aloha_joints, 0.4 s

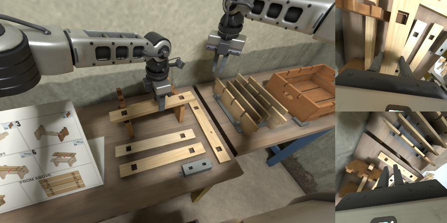R joints 95 44 -96 72 -86 89 -116, 540 -300 222, 0 0 -100, -59 -81 0, 14. L joints 93 -5 -109 63 -78 75 -16, 481 -63 146, 0 1 -100, -99 -16 0, 43. Torso joints 464. Base. Head -12 50. Camera 115 -16 533, 63 -13 -77, -21 -98 0
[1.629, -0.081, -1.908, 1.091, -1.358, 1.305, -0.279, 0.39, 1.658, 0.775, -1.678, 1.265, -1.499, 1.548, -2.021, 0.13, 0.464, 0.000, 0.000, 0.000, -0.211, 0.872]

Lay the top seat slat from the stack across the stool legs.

[1.599, -0.085, -1.923, 1.080, -1.374, 1.280, -0.284, 0.58, 1.658, 0.776, -1.678, 1.265, -1.499, 1.547, -2.021, 0.13, 0.465, 0.000, 0.000, 0.000, -0.211, 0.871]
